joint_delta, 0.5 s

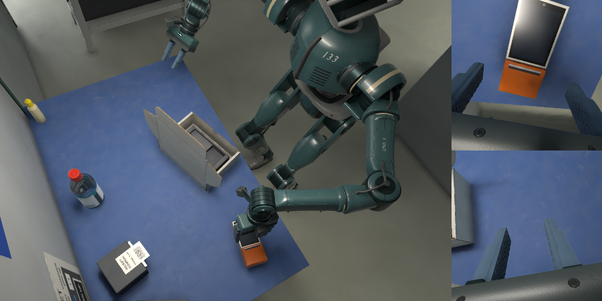R joints 45 86 -47 127 -114 53 32, 461 -327 183, 64 17 -75, 25 -97 0, 40. L joints 91 48 -97 81 -97 85 -71, 546 335 118, 6 15 -99, -97 25 -2, 95. Torso joints 380. Base. Camera 828 443 1136, -32 -34 -89, -83 55 9

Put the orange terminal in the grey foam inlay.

R500499500499500500500500 L496496498484499496470500 B500500500
